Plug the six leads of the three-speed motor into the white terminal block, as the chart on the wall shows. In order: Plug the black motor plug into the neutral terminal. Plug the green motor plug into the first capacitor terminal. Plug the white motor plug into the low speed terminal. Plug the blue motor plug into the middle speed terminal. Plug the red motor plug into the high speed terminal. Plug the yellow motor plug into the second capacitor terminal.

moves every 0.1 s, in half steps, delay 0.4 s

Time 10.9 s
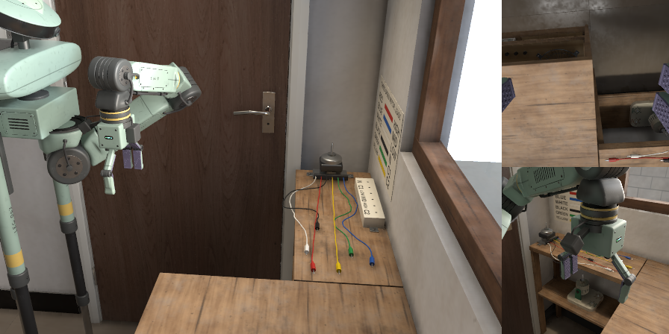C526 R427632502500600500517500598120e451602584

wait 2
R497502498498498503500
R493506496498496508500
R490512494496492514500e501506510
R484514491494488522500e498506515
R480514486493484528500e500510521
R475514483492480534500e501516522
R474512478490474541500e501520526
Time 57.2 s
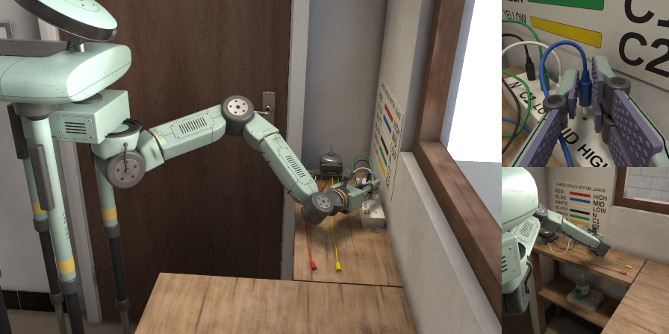C526 R591676582575506566566499425011e490626596

R502514501
R500514500
R498522499
R500530500
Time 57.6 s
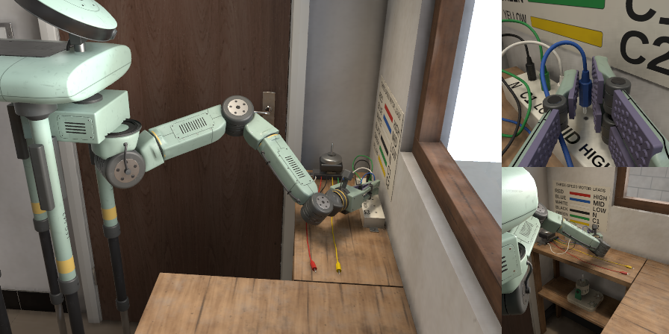C526 R591677582575505565566500424011e490626596

R502540501499500502500
R501540503
R499540502
hold
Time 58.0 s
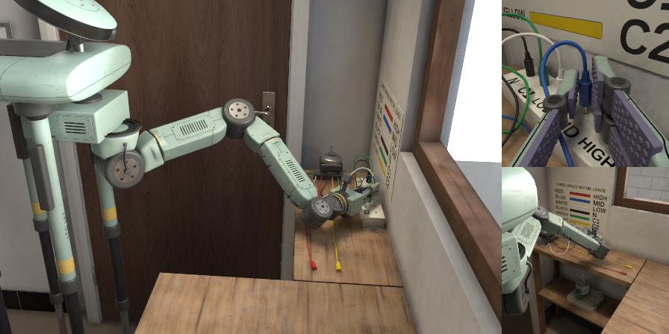C526 R591680582576504565565499424012e491628595

R499516502
R499504502
R499496502
R499492502
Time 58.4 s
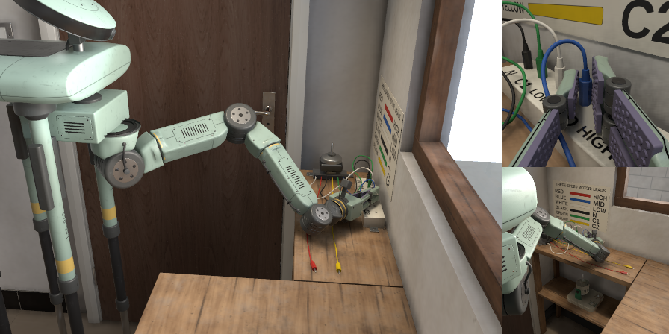C526 R592682582576501565565498424012e492632595

R499490502
hold
hold
R497492501503500499510
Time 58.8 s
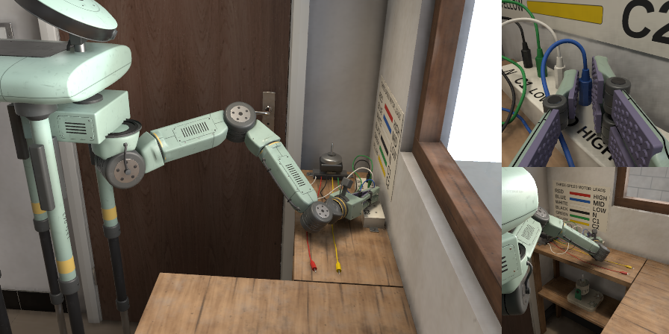C526 R592682582576504565565499424011e491631596

R497492501503500499508
hold
hold
R494496494
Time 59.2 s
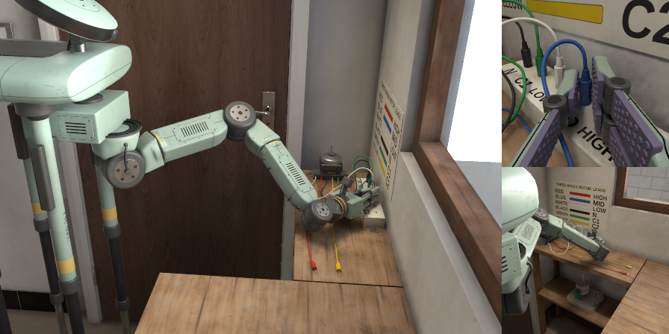C526 R592682582576505565565499424012e491630596

R484490484497500501500
R471482470495496504500
R461476456491492511500e500472488
R456472449485486517500e502470480
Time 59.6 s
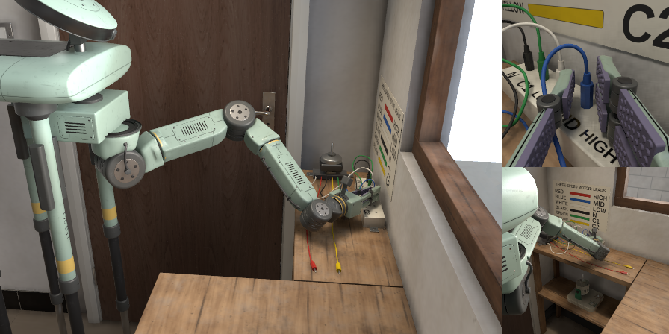C526 R591681582576504565565500424020e491630596

R457472447481480521500e505476475
R461478452478476522500e509488473
R465482457476474521500
R467484458475474520500
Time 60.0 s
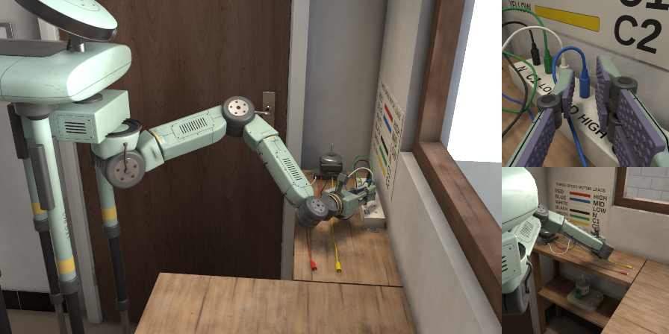C526 R585677575573511567568500426020e490626595

R469486459472474521500
R470488460473476519500
R469492461473476519500e510490467
R469492461472476516500e507478465
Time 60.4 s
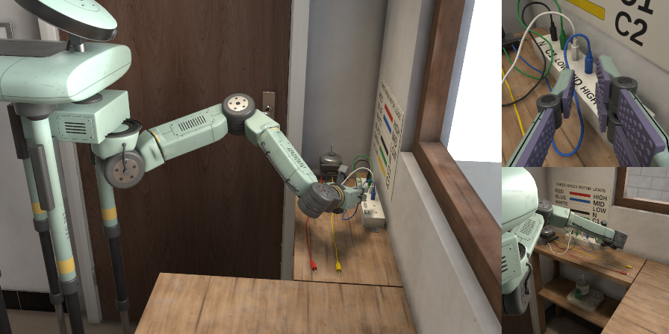C526 R577673566559532574579499438020e492623590

R469490459470474515500e505480468
R468492456469476514500e503480471
R467494453470478512500e501486478
R466494448468478511500e499486481
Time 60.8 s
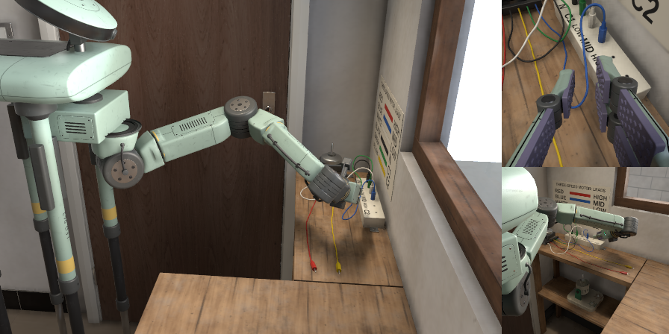C526 R571671557540553575588500453020e494623585

R462496446466480510500e498484487
R463498448464480509500e498488496
R465500449464482509500
R466506450464482509500
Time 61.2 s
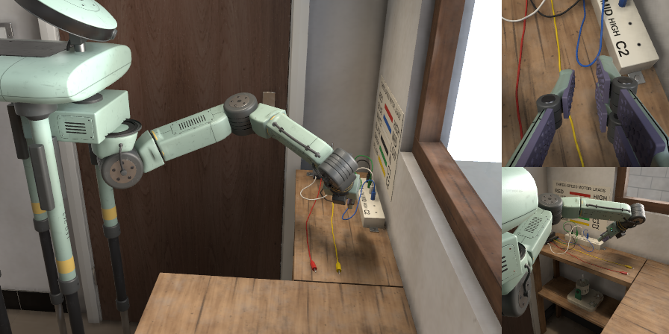C526 R564669548523572566595500468020e495619579

R466508450464482507500e500512516
R467508453465482505500e492496521
R465510452463484504500e492496525
R464516447463484504500e494512531
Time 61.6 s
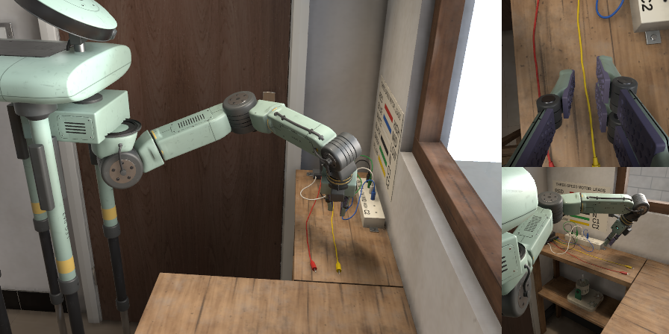C526 R557669537510587548598500481020e495617578

R464524447463484504500e495526536
R462536446464484502500
R460548445465486500500
R465556452472492500500
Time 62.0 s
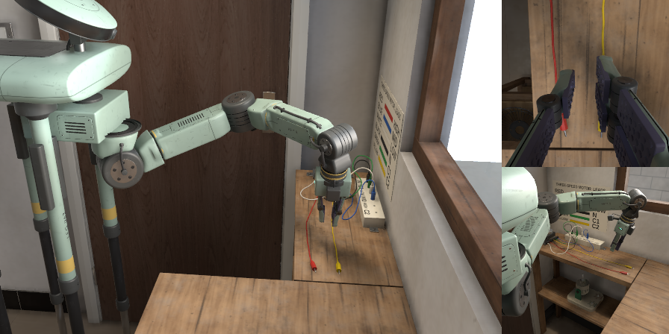C526 R550670527502597525600499493020e494618582

R479554472483496502500
R491542488490498501500
R498522496
hold
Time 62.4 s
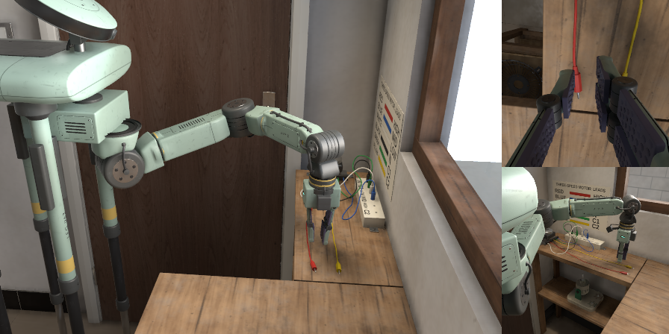C526 R542678515500600501600500504020e493625589

hold
R498520499500494500500e499500502
R497538501501488498500
R497538501501490498500
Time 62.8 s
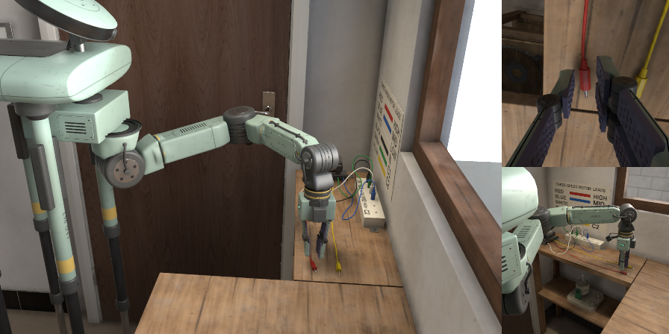C526 R540685512500600495600500505020e493632592

R499526502500494500500
R502512501
hold
hold
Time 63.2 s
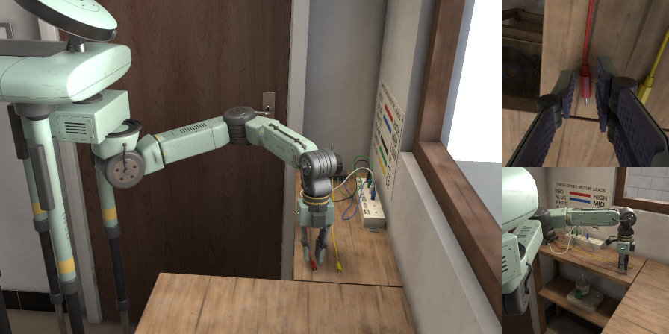C526 R540690512501600495599500510020e493632593

hold
R498500499500500500480
hold
R500500500
hold
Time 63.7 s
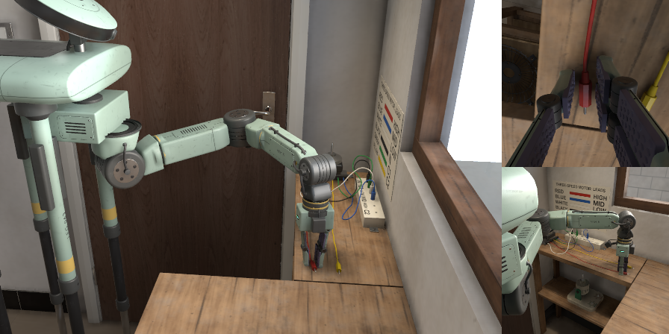C526 R540692513501600495599500512020e493634593

hold
hold
R502488501
R506466506504502500500
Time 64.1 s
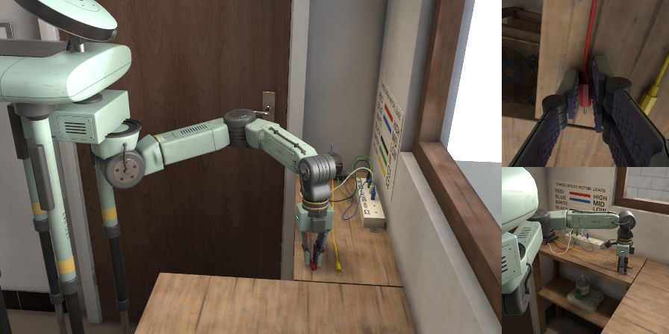C526 R540692512501600495599500512012e493634593

R516448516513502501500
R529440530525504501500e507448460
R536444537534506501500e508442447
R539452541539506500500
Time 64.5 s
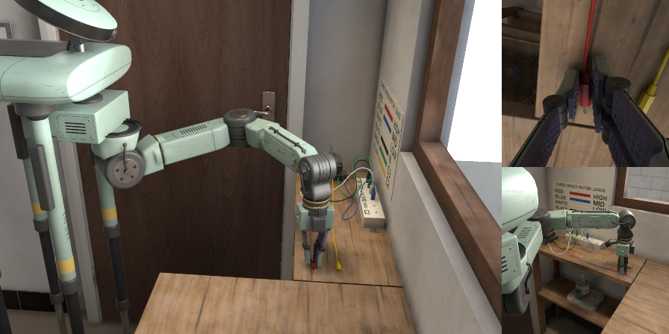C526 R540691513501600495599500512012e493634593

R537466540539506497500
R537474540538506494500
R535478539537506492500
R537480540538506490500
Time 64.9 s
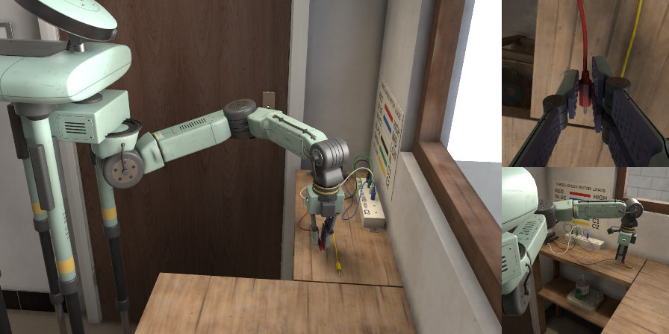C526 R546680519500599513600499508012e494625586

R537482540538506487500
R537484540536508486500e499478469
R539484541535508483500
R539484544533510482500
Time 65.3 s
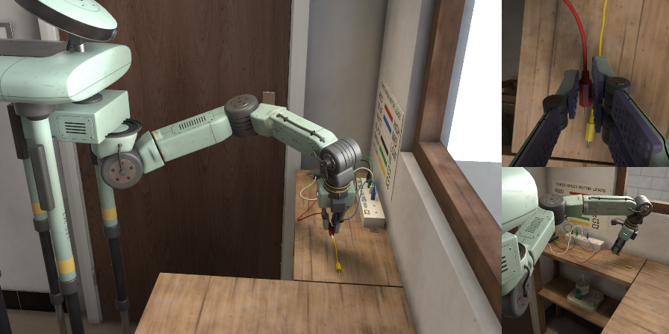C526 R553674527504592539600494503012e496619576

R541486545532512481500
R544486548533514480500
R545488549530516480500
R544490551529518482500e493486508
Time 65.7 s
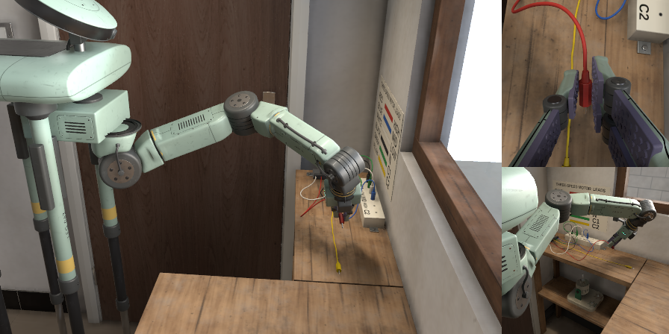C526 R561671536515579560599484496012e496615570

R544494551530520485500e491486511
R541496549530524488500e492488514
R540498546528524491500e494498522
R537500547527526493500e497508533
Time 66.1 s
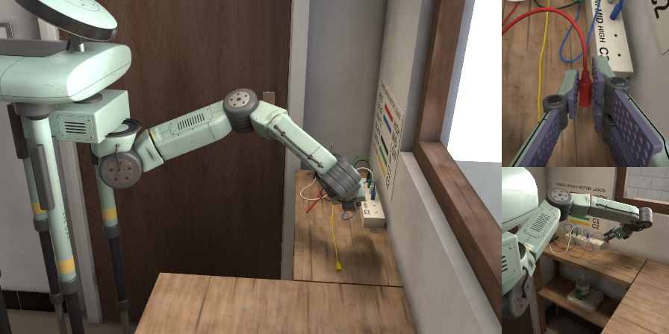C526 R570668546531561573595474481012e495613569

R537502544528526496500e499520541
R535506543528526496500e499524541
R534508541530524497500e498526538
R531512541530524497500e497528540
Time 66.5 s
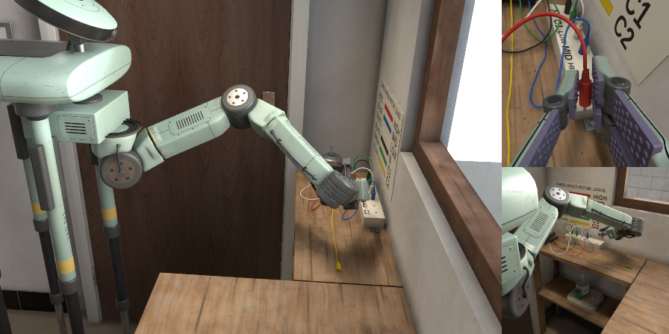C526 R578667556547542578588473461012e494611572

R529518538532524498500e497532540
R526526536532524498500e498536538
R520532525529522498500e499532530
R512534519526518499500e500532523
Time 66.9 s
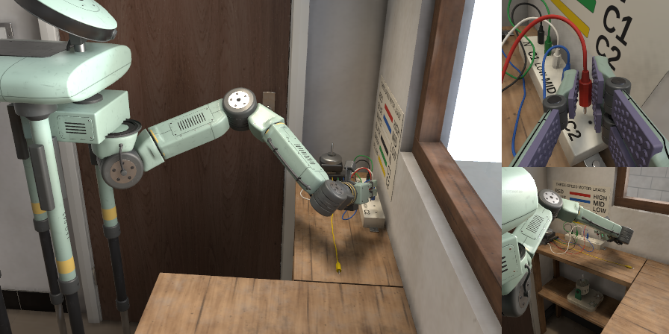C526 R585668564562525575579481441012e493616580

R506528506519514499500e501524514
Re500512507
hold
hold
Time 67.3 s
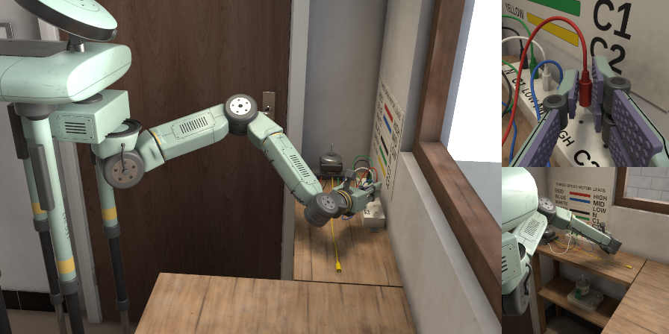C526 R590674571573509568568494427012e493622587

hold
R501506503
R500510504503498499500
R498514503
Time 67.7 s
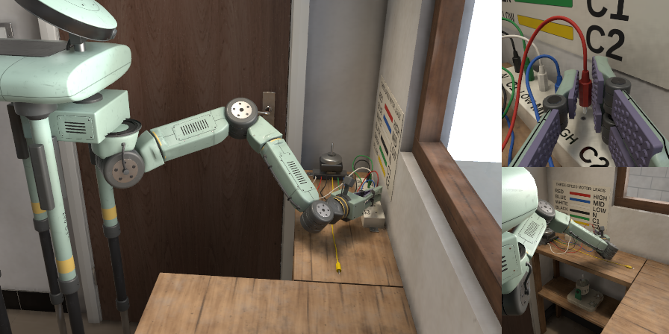C526 R591676571576505565565499424012e493626589

R500514500
R500520500
R500530500
R499538502
R499540502
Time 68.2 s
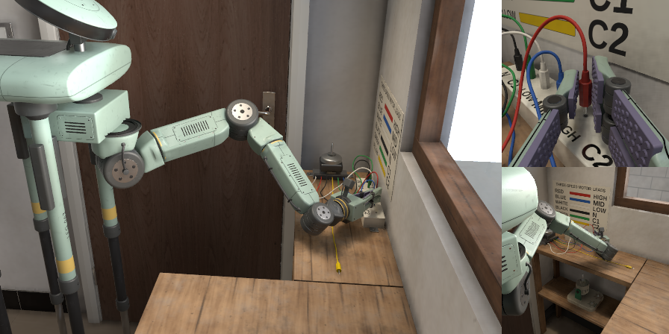C526 R590678572575504565566499424012e494627589

R499540502
hold
R499516502
R499504502
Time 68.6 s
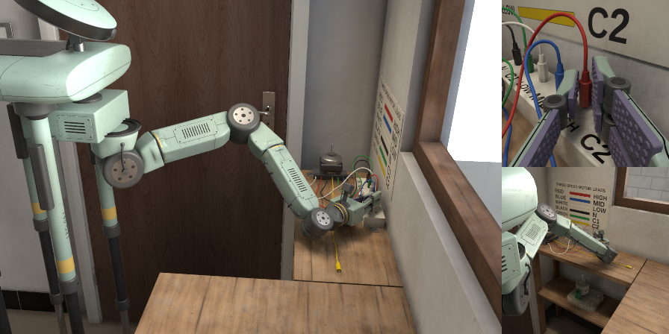C526 R590681572576502565565499424012e495630588

R499496502
R499492502
hold
R499492502
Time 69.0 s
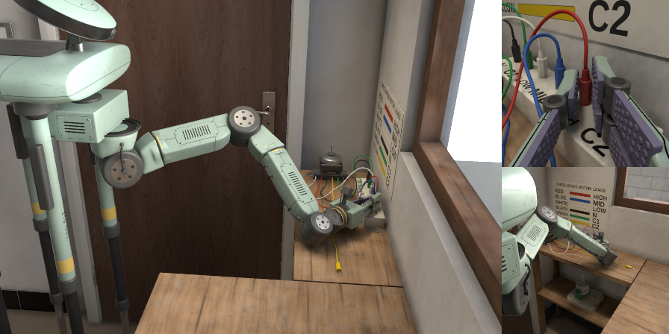C526 R591682572576501565565498424012e495631588

hold
hold
R499492502501498498510
R499492502501498498508
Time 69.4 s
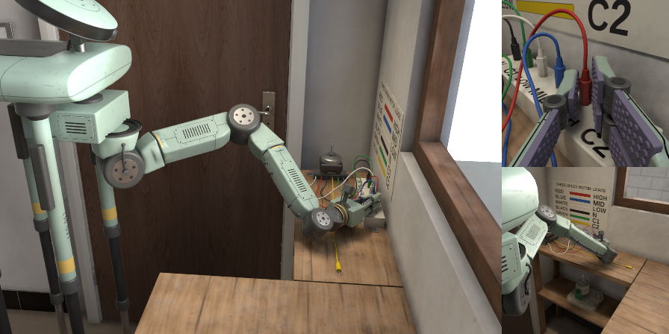C526 R591682572576504565565499424012e494630589

hold
hold
R494498494
R486490485499500502500
R475482472494498506500
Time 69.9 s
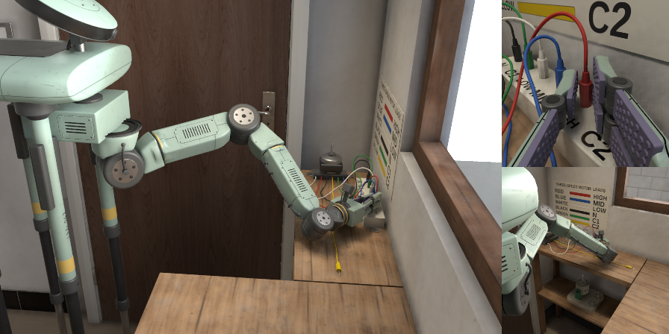C526 R591681572575504566566499425016e494630589

R468476460490492513500
R468474456485484517500e502478480
R471474458482478519500e506482469
R475478460477476519500e509490468
